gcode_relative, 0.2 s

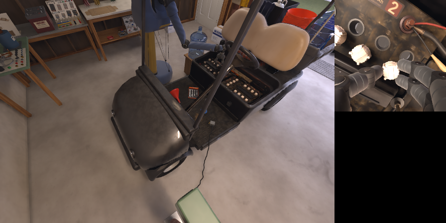R 611 -811 547, 0 0 -100, 49 -87 0, 23, tips 0 -24 176, 15 21 178, -15 20 178. Base. Camera -934 -1977 1822, 29 51 -81, 87 -50 0

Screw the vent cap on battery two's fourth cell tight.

G91 G1 X11.0 Y-5.6 Z4.4 A0.0 B0.0 C-11.9 S5.1
M100 (thumb) 0.0 13.6 -7.1
M100 (index) 0.0 -10.6 -4.7
M100 (middle) 0.0 -10.2 -4.5
